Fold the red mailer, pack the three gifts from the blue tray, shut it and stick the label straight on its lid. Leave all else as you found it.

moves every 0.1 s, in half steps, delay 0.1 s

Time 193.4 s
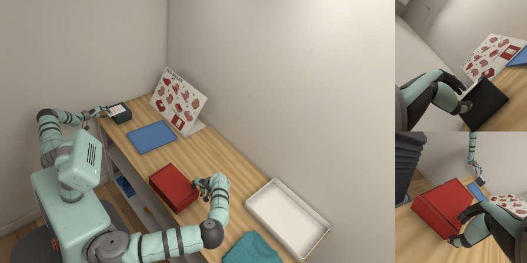C545 R531773419500600500431500573037t513514605i518564605m504564605e533706337 L386784560558564550451577459024t513479604i518442605m504442605e343724477

hold
L502496498
L500496498
hold
Lt500498500i500502500m500502500
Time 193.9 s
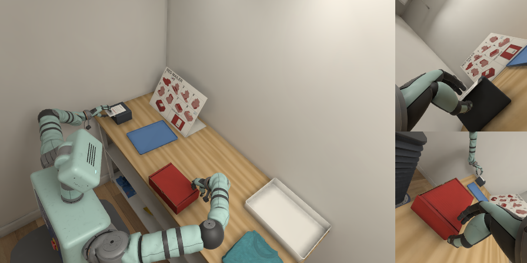C545 R531773419500600500431500573037t513514605i518564605m504564605e533706337 L387784561558564550451577459024t513479604i518442605m504442605e344725477

Lt500496500i500504500m500505500
hold
Lt500496500i500504500m500505500
Lt500497500i500504500m500505500
Lt500497500i500504500m500505500
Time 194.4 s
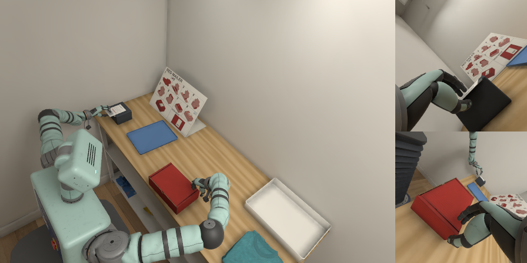C545 R531773419500600500431500573037t513514605i518564605m504564605e533706337 L387784561558564550451577459016t513476604i518446605m504447605e344725477

Lt500497500i500504500m500505500
Lt500497500i500505500m500505500
Lt500497500i500505500m500500499
Lt500496500i500505500m500500499
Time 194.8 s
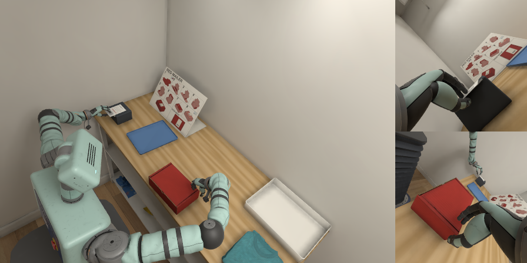C545 R531773419500600500431500573037t513514605i518564605m504564605e533706337 L387784561558564550451577459008t513472604i518451605m504451606e344725477

Li500503500
Lt500496500i500500499
Lt499495500
Lt500498499i499504499
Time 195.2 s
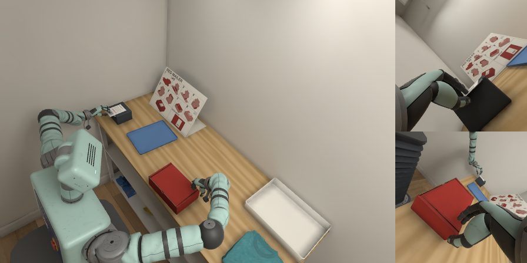C545 R531773419500600500431500573037t513514605i518564605m504564605e533706337 L387784561558564550451577459005t513470605i518452606m504451605e344725477

Lt500495498i499507498m500502499
hold
Li500506498
Lm500501500
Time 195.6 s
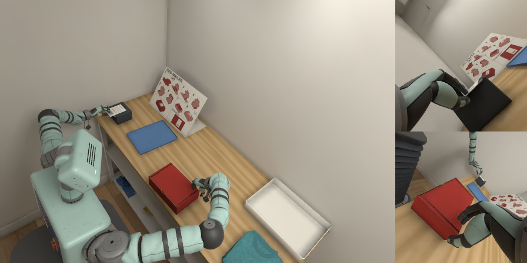C545 R531773419500600500431500573037t513514605i518564605m504564605e533706337 L387784561558564550451577459004t513469604i518454605m503452604e344725477

hold
hold
L500490498
L502480498
L502468498
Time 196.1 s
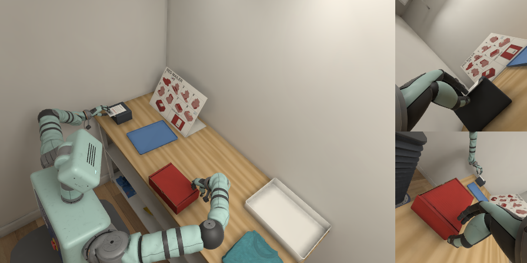C545 R531773419500600500431500573037t513514605i518564605m504564605e533706337 L387783561558564550451577459003t513469604i518454605m504452605e344725477

L504456500502500498500
L506450501503500494500
L506448503505500491500
L509450505509500489500i499501500
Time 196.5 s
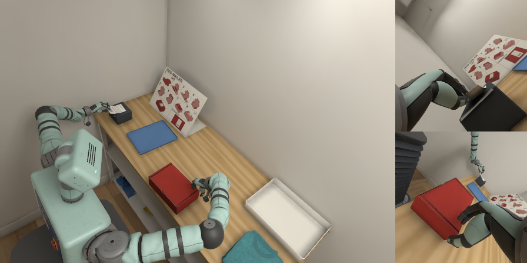C545 R531773419500600500431500573037t513514605i518564605m504564605e533706337 L388776561559562551452578460000t513466603i518457604m504453605e343719477

L513450507511500487500
L513452509513500487500
L511452507514500484500i500502499e511498505
L506452503514500484500t501497499
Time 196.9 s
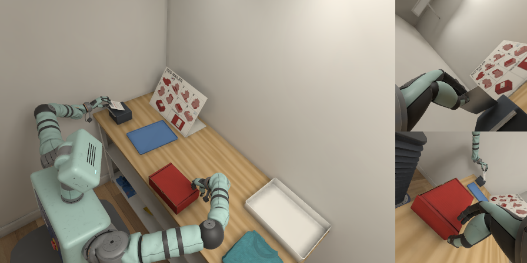C545 R531773419500600500431500573037t513514605i518564605m504564605e533706337 L390765564565553555460585466000t513466603i517457605m504453605e343717477

L504450500512500485500
L500456496511500487500
L497468494507500491500
L500480496504500496500
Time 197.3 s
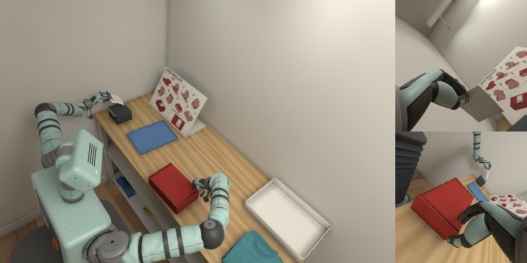C545 R531773419500600500431500573037t513514605i518564605m504564605e533706337 L391755565570540559469592474000t513466603i518457605m504453605e343716477

L500488496504500498500
Li500502500
Lt501498500
hold
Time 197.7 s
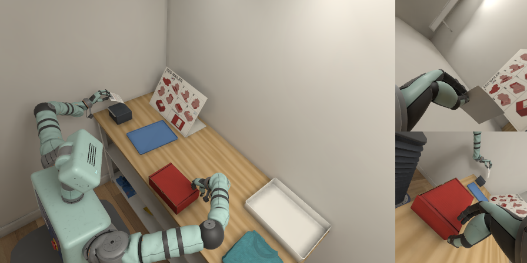C545 R531773419500600500431500573037t513514605i518564605m504564605e533706337 L391753564570537560471593476000t513466603i518457605m504453605e343715477

hold
R498500498 L509496485t500497499m500501500
R496502500e500514504 L521496470498500498500i500503499
R496500500e502520502 L537496452
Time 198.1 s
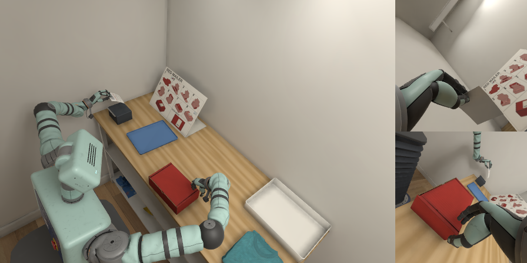C545 R531774420500600500431500573037t513514605i518564605m504564605e533706337 L392753563570537560471593476000t513466604i518457605m504453605e343714477

R496500500e501514506 L552498434498498498500
Re500510504 L558498424498498498500
L560496419498500498500
L562498419498500498500
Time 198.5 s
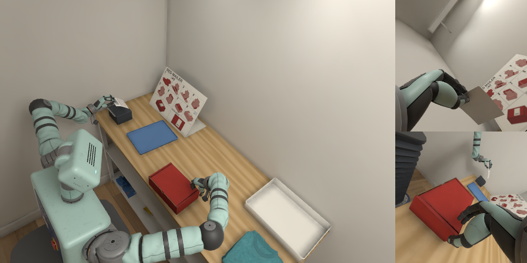C545 R530774420500600500431500573037t513514605i518564605m504564605e534709337 L402753551570537561473593474000t513466604i518457605m504453605e341707474

L562498419498500496500
L562498419498500496500
L564498419498498498500
L564498419498498498500
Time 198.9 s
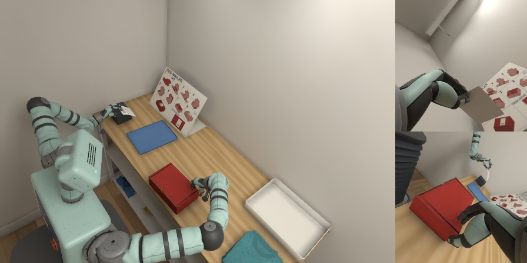C545 R530774420500600500431500573037t513514605i518564605m504564605e534709337 L416754534570537561476593471000t513466604i518457605m503453605e340704474

L562498419498500496500
L562498419498500496500
L562498419
L562498419498500498500
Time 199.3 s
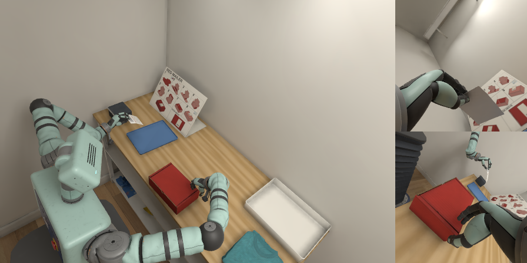C545 R530774420500600500431500573037t513514605i518564605m504564605e534709337 L430754517569537562478592469000t513466604i518457605m503453605e342709475

L562498419498500496500t501497499i499502499m500502499
L562498419498500496500e536568520
L560500421498498498500e544574520
L560500421498498498500
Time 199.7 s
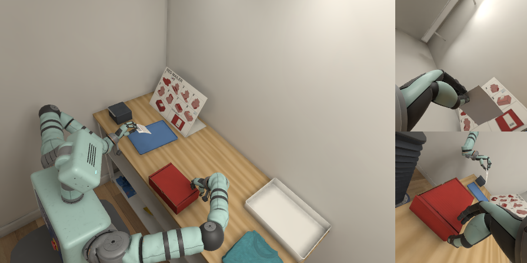C545 R530774420500600500431500573037t513514605i518564605m504564605e534709337 L444754499569537562480592467000t513466604i517457605m503454605e347721479

L562498419498500498500
L562498419498500498500
L560498419498498496500
L560500419
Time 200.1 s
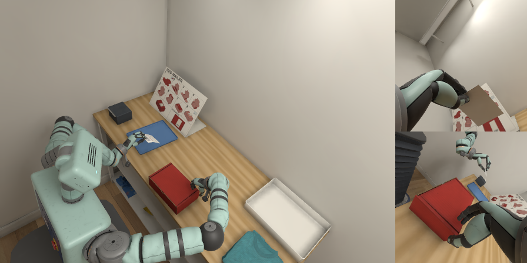C545 R530774420500600500431500573037t513514605i518564605m504564605e534709337 L458755482569537562482592465000t513466604i517457605m503454604e360742481

L562502419498500498500e587590471
L562504419498498498500e590582460
L560504419498498496500e589578449
L560506419
